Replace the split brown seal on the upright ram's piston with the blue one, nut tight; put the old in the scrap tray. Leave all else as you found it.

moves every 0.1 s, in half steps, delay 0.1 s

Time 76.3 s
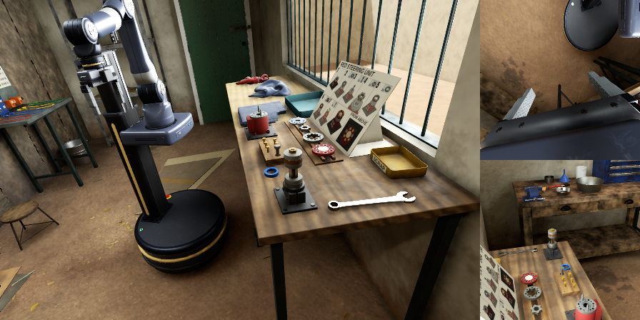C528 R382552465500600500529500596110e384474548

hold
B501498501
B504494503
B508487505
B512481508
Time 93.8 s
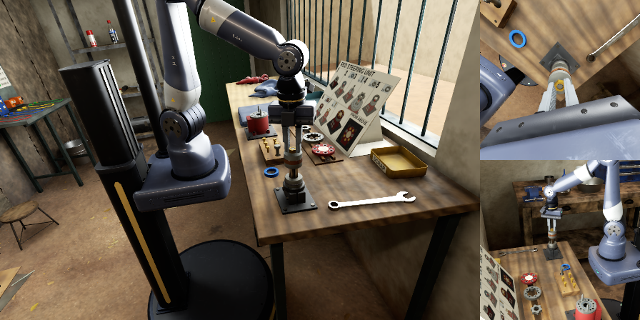C528 R525581404500600500595500469019e463474434

R500498500500392500500
R500498500500388500500
R500498500500388500500
R500498500500390500500
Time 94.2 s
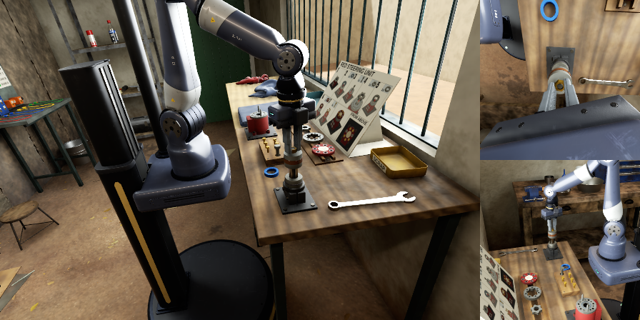C528 R525581404500600500587500550019e462473434

R500498500500390500500
R500498500500390500500
R500498500500390500500
R500498500500390500500
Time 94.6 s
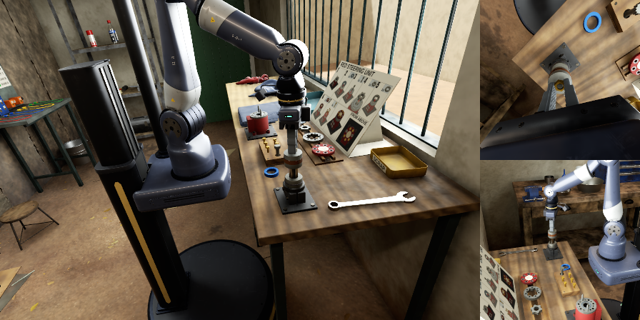C528 R525581404500600500511500599019e462473434

R500498500500390500500
R500498500500390500500
R500498500501390501500
R500498500501390501500
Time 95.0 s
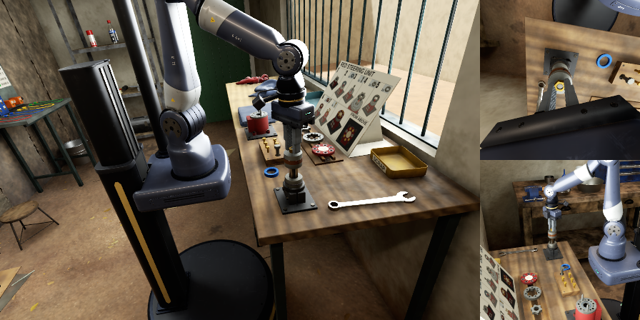C528 R525581404500600500441500581019e462473434

R500498500500390500500
R500498500501390499500
R500498500501394499500
R500498500500402500500
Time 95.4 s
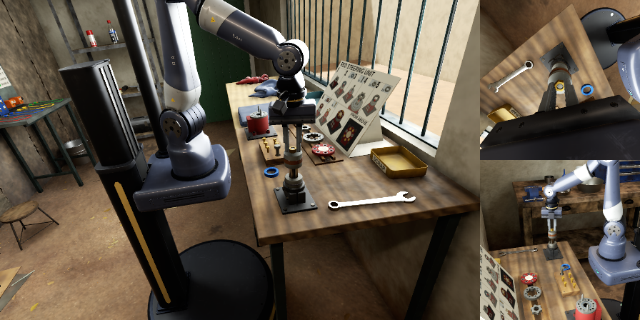C528 R525581404500600500401500511019e462473434

R500498500500418500510
R500498500500452500500
R499500499500482500500
hold
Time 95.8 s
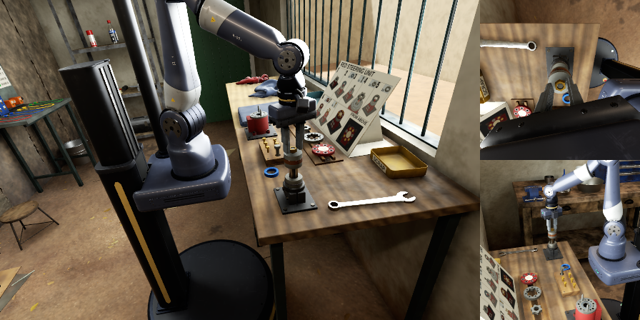C528 R525580404500600500407500463029e462473434

hold
hold
R499500501500536500500
R499500501500572500500
R500498500500594500500
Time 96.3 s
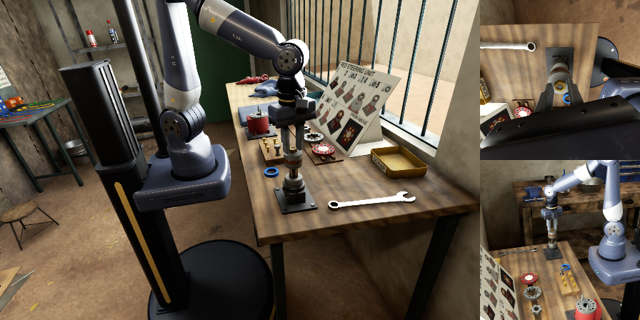C528 R525581404500600500404500472029e462473434

R500498500500604500500
R500500500500608500500
R499500499500610500500
R499500499500612500500
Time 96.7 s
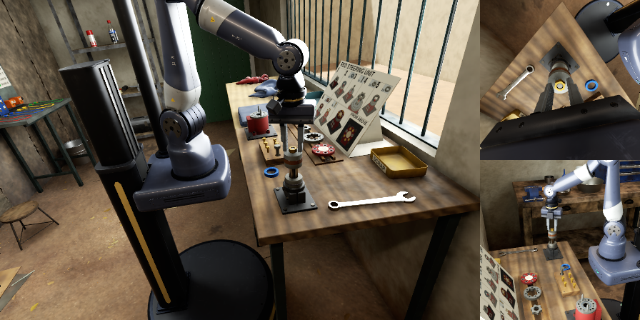C528 R525581404500600500411500546029e462473434

R500500500500610500500
R500500500500610500500
R500500500500608500500
R500498500500610500500
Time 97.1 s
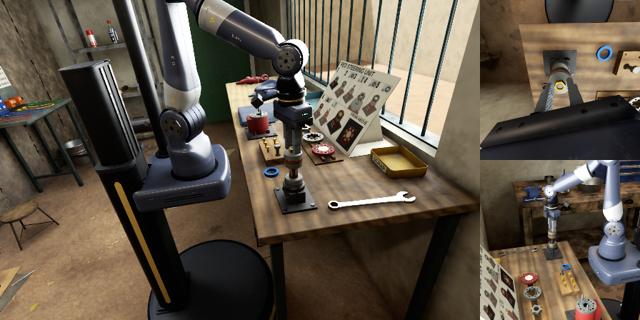C528 R525581404500600500475500597029e462473434

R500498500500610500500
R499500499500612500500
R499500499500610500500
R500500500500610500500
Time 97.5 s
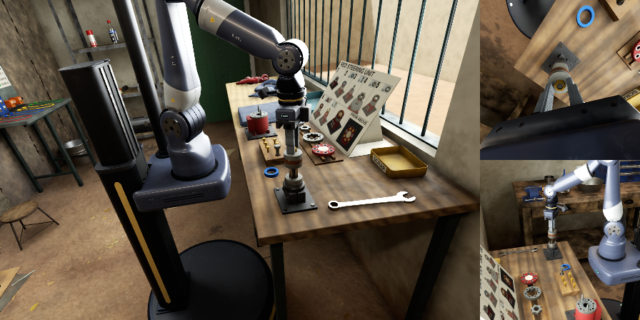C528 R525581404500600500564500576029e462473434

R500500500500608500500
R500500500500610500500
R500498500500610500500
R500498500500610500500
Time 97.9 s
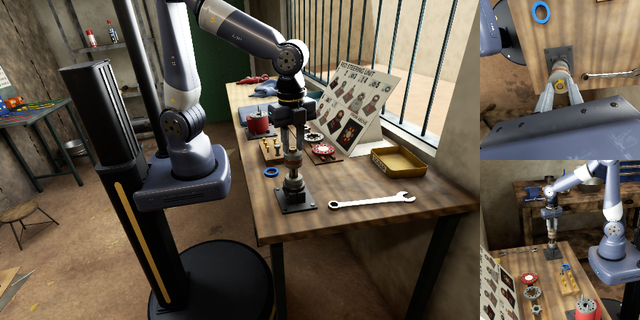C528 R525581404500600500599500515029e462473434

R499500499500610500500
R497500500500610500500
R499500501500608500500
R500500500500610500500
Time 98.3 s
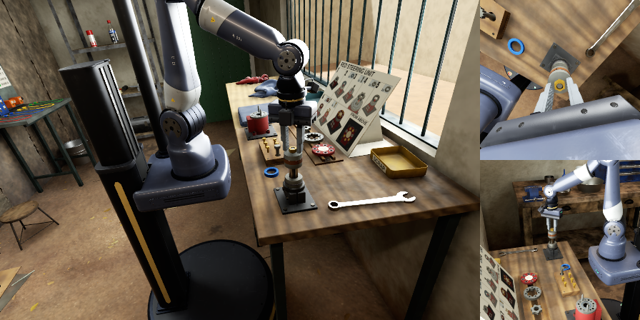C528 R525581404500600500577500436029e462473434

R500500500500610500500
R500500500500600500500
R500498500500582500500
R500498500500548500500
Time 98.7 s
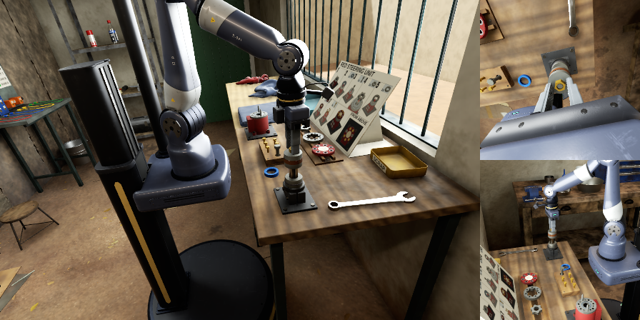C528 R525581404500600500507500400029e462473434

R499500499
hold
R500500500500500500472
hold
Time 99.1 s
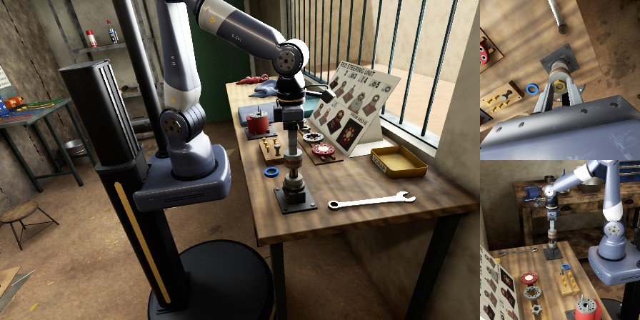C528 R525581404500600500486500401029e462473434

hold
hold
hold
hold
R499500499500464500500
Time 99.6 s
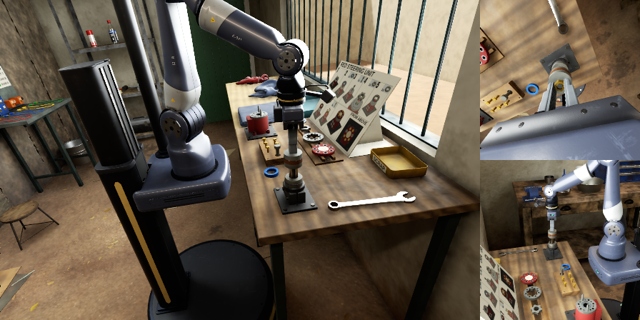C528 R525581404500600500486500401019e462473434

R499500499500428500500
R499500499500406500500
R499500499500394500500
R499500499500390500500
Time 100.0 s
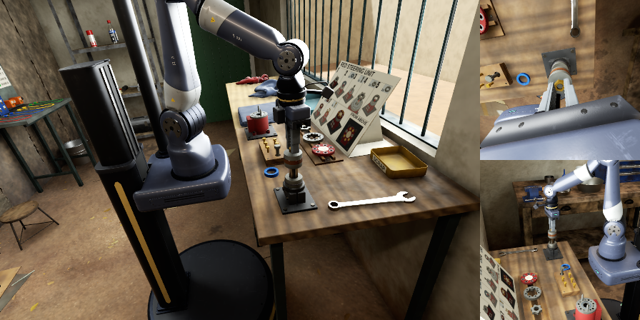C528 R525581404500600500530500405019e462473434

R499500499500392500500
R499500499500390500500
R499500499500388500500
R499500499500390500500
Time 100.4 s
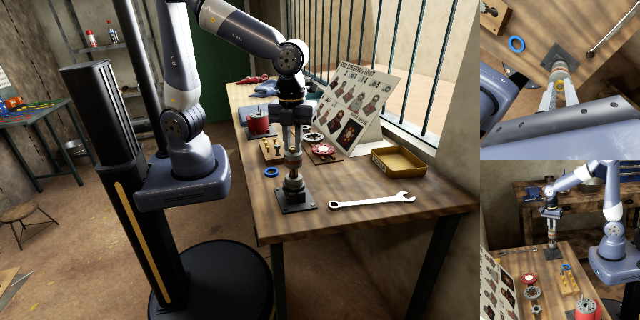C528 R525581404500600500591500459019e462473434

R500500500500390500500
R500500500500390500500
R500500500500390500500
R499500499501388501500
